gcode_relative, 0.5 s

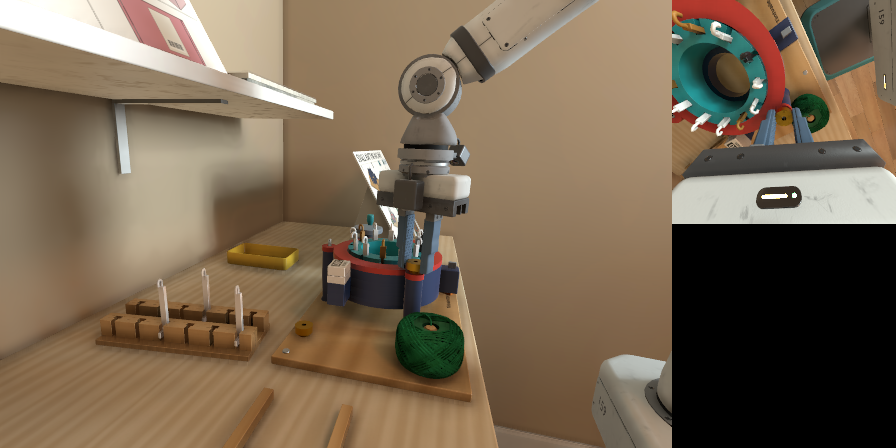R 429 5 906, 0 0 -100, -94 34 0, 23. Base. Camera 362 482 1060, 36 -91 -22, -93 -37 3

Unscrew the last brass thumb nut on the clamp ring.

G91 G1 X0.0 Y0.1 Z0.3 A0.0 B0.0 C61.7 S0.0
